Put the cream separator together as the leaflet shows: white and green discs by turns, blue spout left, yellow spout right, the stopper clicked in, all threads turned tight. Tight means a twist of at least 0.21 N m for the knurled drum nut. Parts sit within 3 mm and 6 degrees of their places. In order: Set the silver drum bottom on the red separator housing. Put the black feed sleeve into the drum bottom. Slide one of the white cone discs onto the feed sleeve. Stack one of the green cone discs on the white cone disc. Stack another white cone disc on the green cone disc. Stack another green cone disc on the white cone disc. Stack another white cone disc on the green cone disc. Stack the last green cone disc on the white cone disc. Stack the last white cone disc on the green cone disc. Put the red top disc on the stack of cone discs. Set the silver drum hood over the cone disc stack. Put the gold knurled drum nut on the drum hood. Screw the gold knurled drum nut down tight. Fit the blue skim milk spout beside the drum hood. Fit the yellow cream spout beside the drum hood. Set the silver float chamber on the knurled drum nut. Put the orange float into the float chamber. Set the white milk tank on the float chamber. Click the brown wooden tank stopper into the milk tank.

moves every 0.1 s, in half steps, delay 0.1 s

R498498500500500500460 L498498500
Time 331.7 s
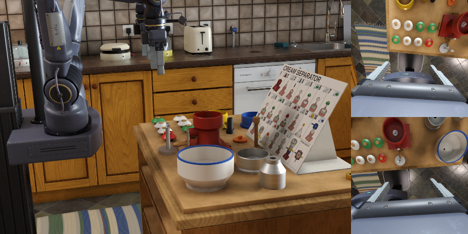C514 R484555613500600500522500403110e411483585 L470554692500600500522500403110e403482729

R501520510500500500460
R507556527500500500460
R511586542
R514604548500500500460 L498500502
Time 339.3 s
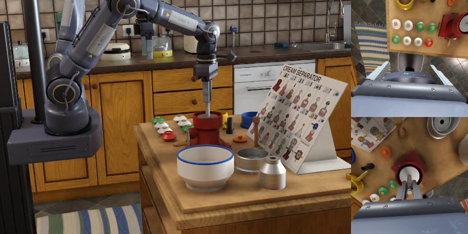C514 R524586636499600500461500408015e461498601 L470554692500600500522500403110e402482729

R498498502500540500500
R498498502498540500500
R498498502498540500500e502500502
R498498502500540500500
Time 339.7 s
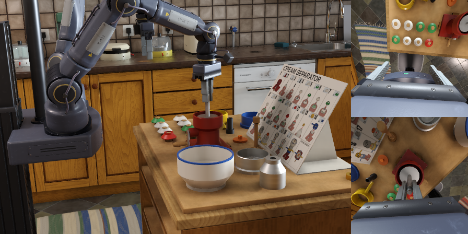C514 R524586636499600500436499423015e460497602 L470554692500600500522500403110e402482729

R498500502500538500500
R498500502500540500500
R498500502500540500500
R498500500500536500500
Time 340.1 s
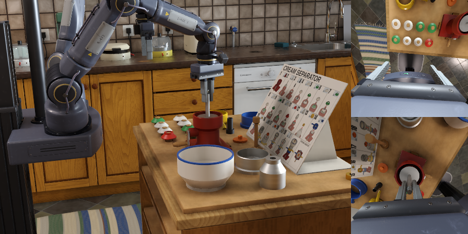C514 R524586636499600500417500444015e460497604 L470554692500600500522500403110e402482729

R498500500500522500500
hold
hold
R498502502498496500500
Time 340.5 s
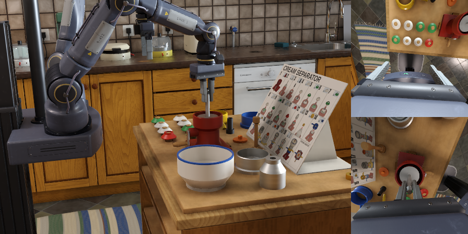C514 R524586636499600501412500452015e460497604 L470554692500600500522500403110e402482729

R498502502498492500500
R498504500500492500500
R498504500
hold
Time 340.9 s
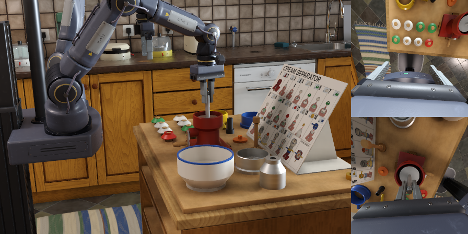C514 R524587636499600500414499448015e460497604 L470554692500600500522500403110e402482729

hold
R498500500500500500514
hold
hold
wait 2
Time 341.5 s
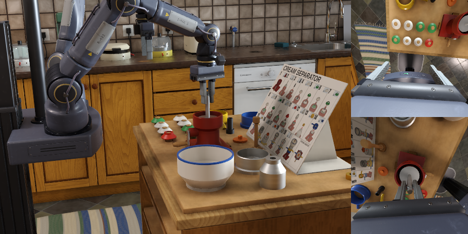C514 R524588636499600500414499448029e460497604 L470554692500600500522500403110e402482729

hold
R498486502
R498466502
R498448500500502498500
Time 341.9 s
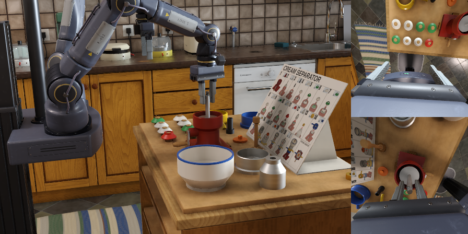C514 R524586636499600500414499448029e459496604 L470554692500600500522500403110e402482729

R498438500500506500500
R508452467500514500526
R526484406500524500500
R535508367500534500500
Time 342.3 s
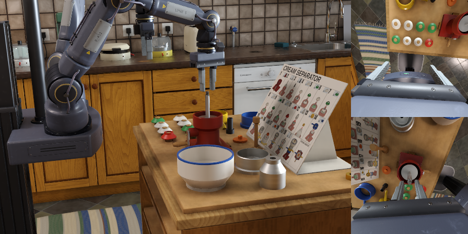C514 R526576632500600500411500455029e457495601 L470554692500600500522500403110e402482729

R535516367500540500500
R530518387500542500500
R529518393498544500500
R530518391498546498500
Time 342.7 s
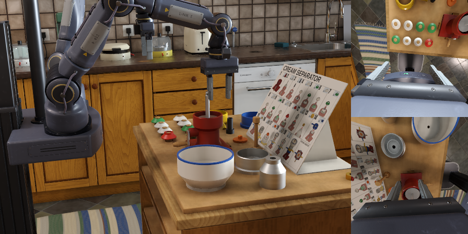C514 R534579604499600501401499483055e460499595 L470554692500600500522500403110e402482729

R530520389500544498500
R528522389500542498500
R529522393498538500500e534550466
R526524406498530500500
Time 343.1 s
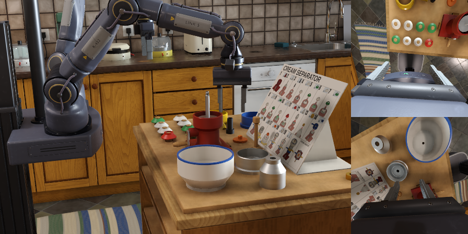C514 R540584583500600501401500512055e465504591 L470554692500600500522500403110e402482729

R519528426500520498500
R512520453500512498500
R504508480
hold
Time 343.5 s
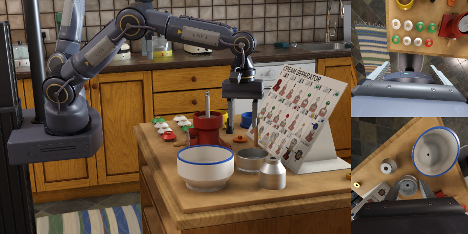C514 R546589566500600501404500530055e471515585 L470554692500600500522500403110e402482729

R496496501498500500500
hold
hold
hold
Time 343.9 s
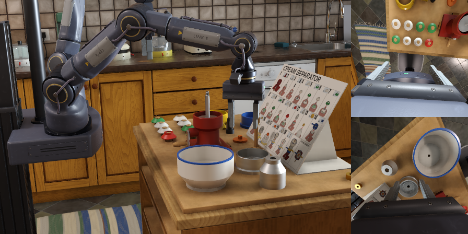C514 R545589566500600500404500530055e471514585 L470554692500600500522500403110e402482729

hold
R498496504
hold
R498498504
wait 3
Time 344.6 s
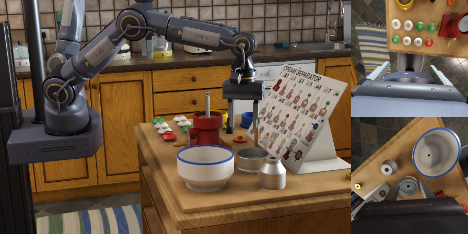C514 R545589566500600500404500530055e471514585 L470554692500600500522500403110e402482729

B499498504
B496494511
B493490519
B491485526
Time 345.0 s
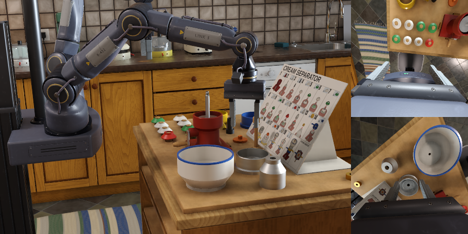C514 R547589568500600500404500527055e471514585 L469554692500600500525500403110e401482728

B488481533
R500498500 B486477540
B484474547
B482470555
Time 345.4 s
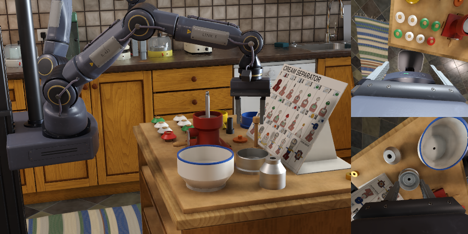C514 R553589576500600500401500517055e475514585 L462554692500600500535500406110e391482721

B481467559
B479464564
B477460570
B476458575
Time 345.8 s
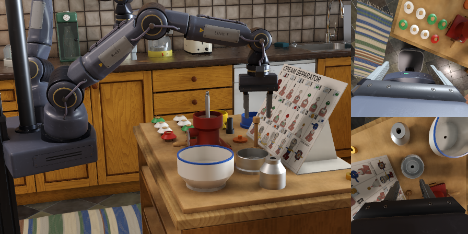C514 R561589596500600500400500496055e485514588 L448554689500600500554500416110e371482701

B476456577
B475455580
B474454581
B474453583
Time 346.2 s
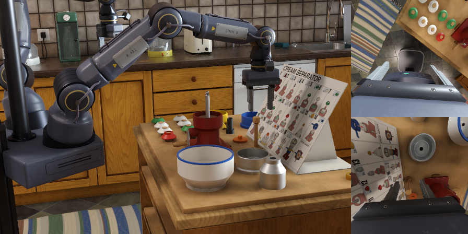C514 R566589619500600500404500472055e493514593 L433554682500600500573500431110e356482675

B474453582
B474453583
B474454581
B474455580
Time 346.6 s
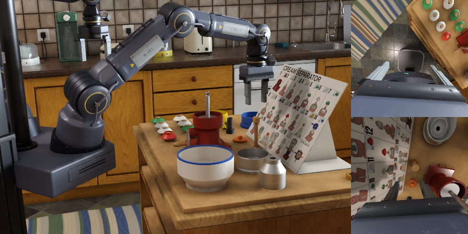C514 R565589643500600500414500449055e501514600 L421554671500600500587500451110e348482646

B475456578
B476457576
B477460571
B479463566
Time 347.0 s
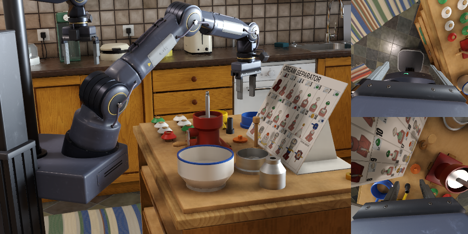C514 R559589662500600500426500432055e505514606 L413554660500600500595500470110e346482624

B480466561
B481468557
B483472550
B485475544
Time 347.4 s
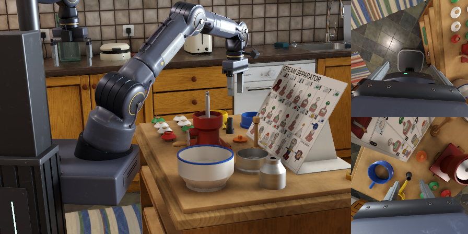C514 R550589679500600500441500419055e508514615 L407554648500600500599500490110e350482596

B488480536
B490484529
B493488522
B495492514
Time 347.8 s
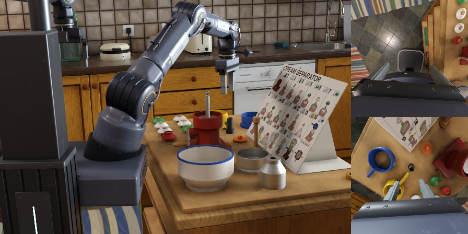C514 R546589686500600500448500414055e509514618 L405554643500600500600500498110e353482587

B498497506
hold
hold
hold
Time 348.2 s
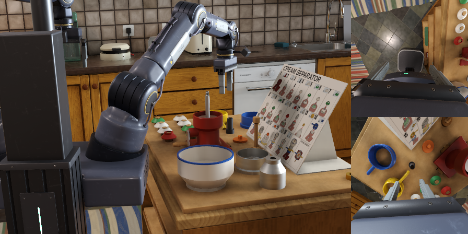C514 R544589687500600500450500414055e509514619 L405554642500600500600500500110e354482584

hold
R506536483500502500500
R514574471500504500500
R514588469500506500500
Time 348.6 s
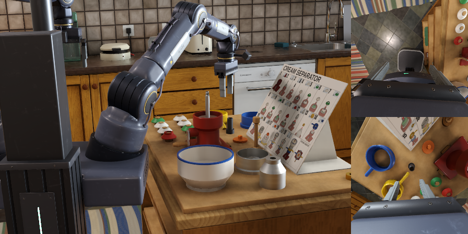C514 R546597684500600500449500414055e511515618 L405554642500600500600500500110e354482584

R511578475
R504544484
R501512492
hold
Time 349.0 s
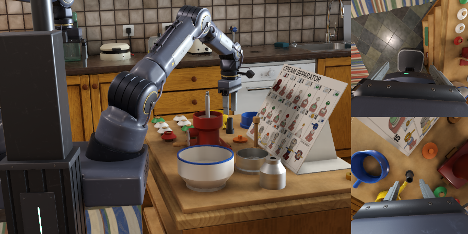C514 R548608681500600500447500415055e513517619 L405554642500600500600500500110e354482584

hold
R498528500500500500488
R496558500
R496560498
